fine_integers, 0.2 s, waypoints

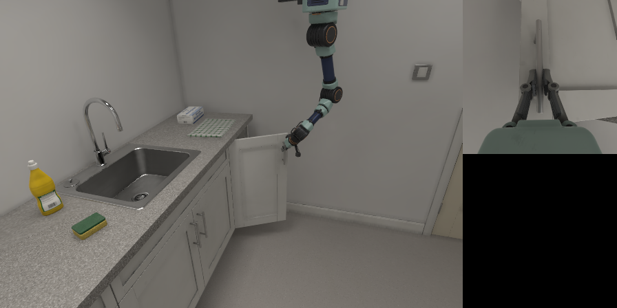R 178 31 776, 59 -36 -72, 51 86 -1, 11. Base. Camera -485 1472 1531, 54 -71 -44, -81 -58 -7
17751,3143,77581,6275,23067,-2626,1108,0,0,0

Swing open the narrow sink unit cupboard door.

12789,11882,77581,7073,22916,-2821,0,26,43,2
